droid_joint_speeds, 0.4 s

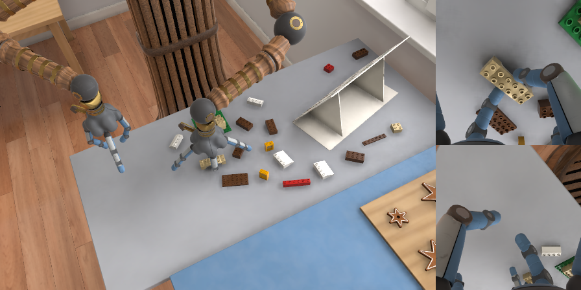R joints 97 79 -121 130 60 -74 -46, 389 -450 122, 0 0 -100, 5 100 0, 41, tips 0 -30 179, 146 0 157, 0 30 179, -146 0 157. L joints 7 54 -92 81 55 -83 66, 573 -145 24, 0 0 -100, -98 19 0, 28, tips 0 24 178, 143 0 160, 0 -24 178, -143 0 160. Torso joints 424. Base. Camera 1342 -357 1197, -56 18 -81, 42 90 -9

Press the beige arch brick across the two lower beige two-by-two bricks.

[0.00, 0.00, 0.00, 0.00, 0.00, 0.00, 0.00, 0.79, 0.000, 0.000, 0.000, 0.000, 0.000, 0.000, 0.000, 0.000, 0.000, 0.000, 0.000, 0.000, -0.05, 0.03, 0.06, -0.14, 0.04, 0.02, -0.10, 0.93, 0.000, -0.007, 0.001, -0.015, 0.000, 0.013, 0.000, 0.006, 0.001, 0.012, 0.000, 0.008, 0.000, 0.000, 0.000, 0.000]
